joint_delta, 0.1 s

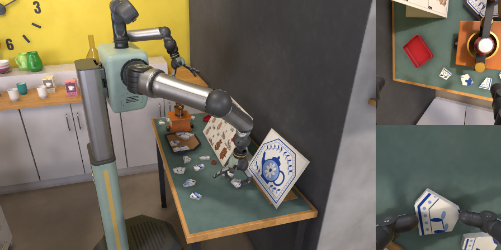R joints 83 58 -121 94 -54 -3 -8, 451 -388 24, -5 4 -100, -67 74 6, 44, tips 0 -31 129, 23 103 128, 0 30 131, -23 98 133. L joints 121 78 -112 119 -74 8 121, 494 356 325, 28 -21 -94, -93 16 -32, 126, tips 0 76 145, 23 -103 129, 0 -74 147, -23 -103 129. Torso joints 831. Base. Camera -192 -1390 903, 33 83 -44, 92 -38 -3

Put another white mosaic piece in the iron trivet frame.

R509490516547473478553485t500510496i500499500m500486495r500505495 L500500500500500500499500t500500500i500500500r500500500 B500500500
